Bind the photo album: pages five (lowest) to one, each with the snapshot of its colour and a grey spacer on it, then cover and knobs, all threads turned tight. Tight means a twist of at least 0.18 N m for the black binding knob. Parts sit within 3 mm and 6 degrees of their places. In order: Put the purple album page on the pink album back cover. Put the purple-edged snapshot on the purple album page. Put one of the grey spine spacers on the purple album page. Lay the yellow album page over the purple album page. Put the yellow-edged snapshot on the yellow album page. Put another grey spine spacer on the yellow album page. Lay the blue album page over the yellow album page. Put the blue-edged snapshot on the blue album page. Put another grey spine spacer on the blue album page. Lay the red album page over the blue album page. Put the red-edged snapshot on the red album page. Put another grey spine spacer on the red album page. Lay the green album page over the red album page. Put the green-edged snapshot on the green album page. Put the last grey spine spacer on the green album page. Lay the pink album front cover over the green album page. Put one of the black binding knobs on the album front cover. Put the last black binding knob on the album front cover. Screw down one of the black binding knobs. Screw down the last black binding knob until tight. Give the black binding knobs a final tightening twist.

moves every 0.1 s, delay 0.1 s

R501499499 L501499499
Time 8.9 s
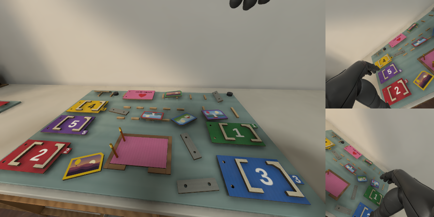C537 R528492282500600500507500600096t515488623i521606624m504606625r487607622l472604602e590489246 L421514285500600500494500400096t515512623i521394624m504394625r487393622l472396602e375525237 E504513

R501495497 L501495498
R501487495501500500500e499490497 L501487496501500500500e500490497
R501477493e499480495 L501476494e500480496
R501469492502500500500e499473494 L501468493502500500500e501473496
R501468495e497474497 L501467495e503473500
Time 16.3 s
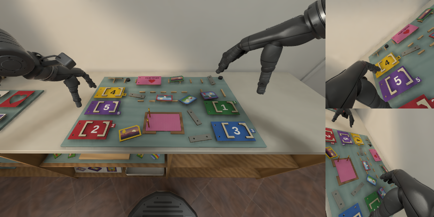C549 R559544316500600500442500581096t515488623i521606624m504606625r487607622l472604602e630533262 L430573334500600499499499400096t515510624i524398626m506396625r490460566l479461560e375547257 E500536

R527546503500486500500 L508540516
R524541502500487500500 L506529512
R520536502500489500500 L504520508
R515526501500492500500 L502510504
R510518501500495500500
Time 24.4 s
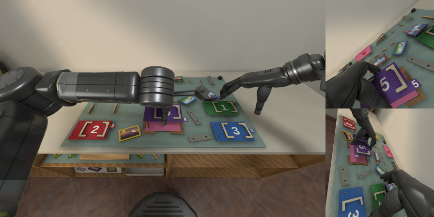C549 R572568317500600500424500565096t515488623i521606624m504606625r487607622l472604602e638548248 L507583321502600500499500400087t514504625i523402627m506404625r489457556l478458551e427542301 E500536

L499502498
L499503499
L499504499
L499504499
L499502499
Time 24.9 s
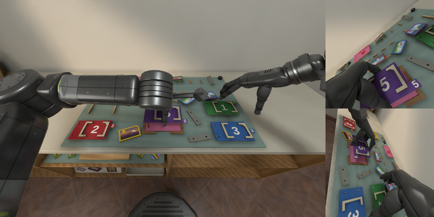C549 R572568317500600500424500565096t515488623i521606624m504606625r487607622l472604602e638548248 L507585321503600500499500400087t514504625i523402627m506404625r489457556l478458551e426544301 E500536

L499500499
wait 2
L499505499
L499512499
L499518499
L499519499
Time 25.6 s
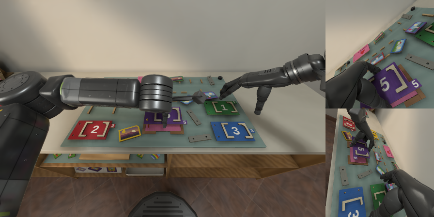C549 R572568318500600500424500565096t515488623i521606624m504606625r487607622l472604602e638548248 L507588321503600500499500400087t514504625i523402627m506404625r489457556l478458551e426546301 E500536

L499520499502500500500
L499518499503500500500
L499513498504500500500
L499509498503500499500t500491501m501507500
Lt500497500i500501500m500502500
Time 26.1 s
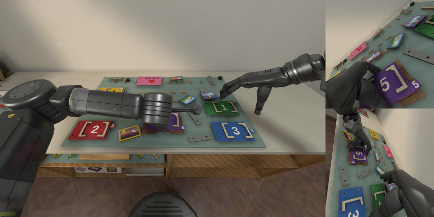C549 R572568317500600500424500565096t515488623i521606624m504606625r487607622l472604602e638548248 L507597321503600503499503400087t514505625i523402627m506404625r489457556l478458551e426552301 E500536

Lt500501500i500499500m500499500
Lt500501500i500498499
Lt500501500m500498500
Li500499500
Li500501500
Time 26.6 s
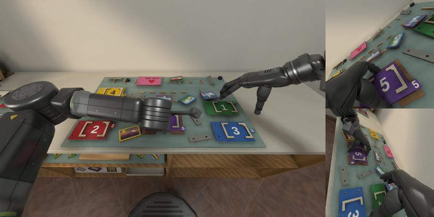C549 R572568318500600500424500565096t515488623i521606624m504606625r487607622l472604602e638548248 L507598321503600504499504400091t514507624i523400626m506402625r489457556l478458551e426552301 E500536

Li500502501m500498500
hold
Lt500499500
hold
Lm499499501
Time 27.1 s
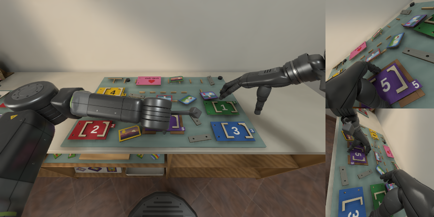C549 R572568318500600500424500565096t515488623i521606624m504606625r487607622l472604602e638548248 L507598321503600504499504400090t514506625i523402627m506401625r489457556l478458551e426552301 E500536

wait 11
Lm500500499
hold
hold
hold
hold
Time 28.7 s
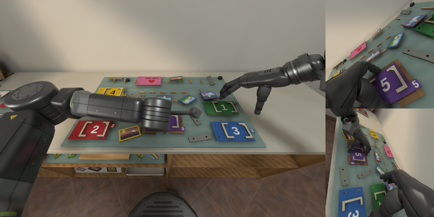C549 R572568318500600500424500565096t515488623i521606624m504606625r487607622l472604602e638548248 L507598321503600504499504400090t514506625i523402627m506401625r489457556l478458551e426552301 E500536

Lm500500501
hold
hold
hold
hold
hold
hold
Lm501501500
L500500499500500500500
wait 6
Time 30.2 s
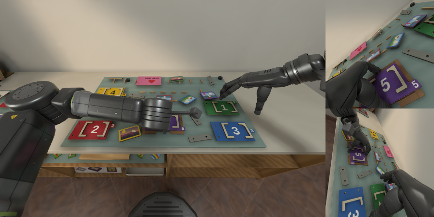C549 R572568318500600500424500565096t515488623i521606624m504606625r487607622l472604602e638548248 L507598321503600505500505400090t514506625i523402627m506401625r489457556l478458551e426552301 E500536

Lm500501500
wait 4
Lm500501501
hold
hold
hold
Rm500499500
Ri498500500m500485500r500492501l500499501
Ri496500500m500453485r500462496l502480507
Ri495500500m501446465r502438471l505448498
Rm502461454r502449450l507439471
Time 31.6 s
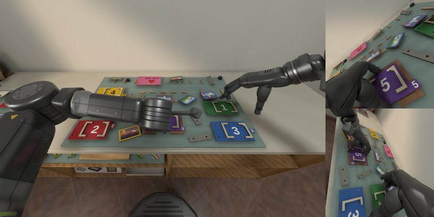C549 R572568318500600500424500565080t515488623i517606624m504560609r487564614l474578609e638548248 L507598321503600505499505400090t514506625i523402627m506401626r489457556l478458551e426552301 E500536

Ri498500500m502484466r503476452l505461452 Lm500501500
Rl502488465
Rl500501484
Rr500500498l500501496
R499499502500501500500t500505501i500495501m500500499l500501497 L499497499
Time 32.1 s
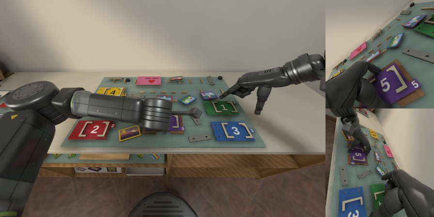C549 R572568318500600500424500565072t515488623i515606624m506544575r490540566l478539561e638548248 L507598321503600505499505400090t514506625i523402627m506401625r489457556l478458551e426552301 E500536

R499500508499503501500t500511502i500489502 L499491499e500492500
R498502516497506502500t500512501i500488501 L495482500500501500500m500500499r500500501
R498505526496510504500t500511499i500487494 L490474500500503500500t500502500i500497500m500495500r501503503l500500503
R497508535495514505500t500510494i500489490 L479469499500507500500t500503500i500496499r500502506l500501504
R497512542494516506500t500511487i500495492 L466465498499512500500i500496499r500501504l501502506
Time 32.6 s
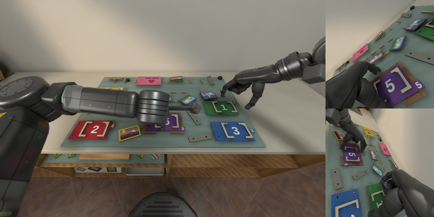C549 R571570327495600495432500573044t515505623i515585620m506544574r490540566l478539560e635548255 L504590320503600504495504400095t514508624i523400626m506398626r490460559l478458553e421547300 E500536

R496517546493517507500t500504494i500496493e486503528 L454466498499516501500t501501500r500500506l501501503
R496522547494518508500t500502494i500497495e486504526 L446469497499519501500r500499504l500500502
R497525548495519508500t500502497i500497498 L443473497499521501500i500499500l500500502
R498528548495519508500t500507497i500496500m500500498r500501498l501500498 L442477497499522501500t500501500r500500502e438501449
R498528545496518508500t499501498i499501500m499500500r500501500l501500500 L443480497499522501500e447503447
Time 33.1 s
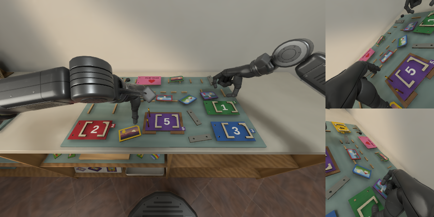C549 R570581349479597487456502590033t516513612i516580613m506544574r490540566l479539559e629551267 L480576319503600502465502406096t515509624i524397625m506397626r490459565l478460558e393544282 E500536

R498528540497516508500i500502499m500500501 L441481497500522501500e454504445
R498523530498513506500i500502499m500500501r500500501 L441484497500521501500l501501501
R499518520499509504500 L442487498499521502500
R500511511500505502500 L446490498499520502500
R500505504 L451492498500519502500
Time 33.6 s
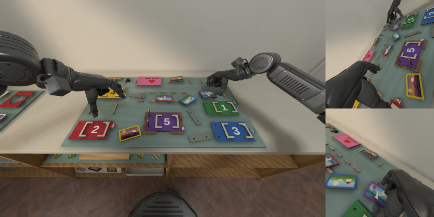C549 R569592363468594488474503596035t515513611i515581612m506544574r490541566l479539560e623555274 L452569319501600500435501424096t515510624i524397625m506397626r490460566l479461559e375547258 E500536

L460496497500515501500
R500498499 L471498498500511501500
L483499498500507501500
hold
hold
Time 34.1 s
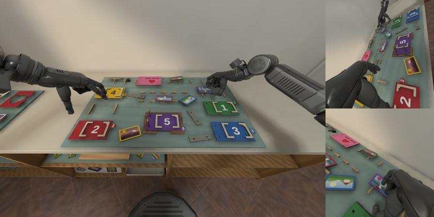C549 R569592364468594489474503596035t515513611i515581612m506544574r490541566l479539560e623556275 L439568318500600500423500436096t515510624i524397625m506397626r490460566l479461559e372548251 E500536

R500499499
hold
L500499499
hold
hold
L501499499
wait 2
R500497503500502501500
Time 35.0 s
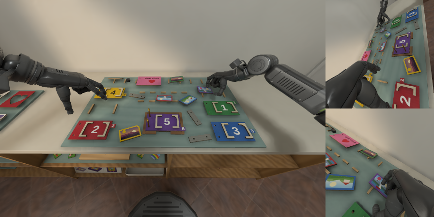C549 R569592364468594489474503596035t515513611i515581612m506544574r490541566l479539560e623556275 L439568318500600500423500436096t515510624i524397625m506397626r490460566l479461559e372548251 E500536

R499496507500505501500
R498495512501509501500
R497496516501511501500
R497498519501513502500
R497500519501513502500
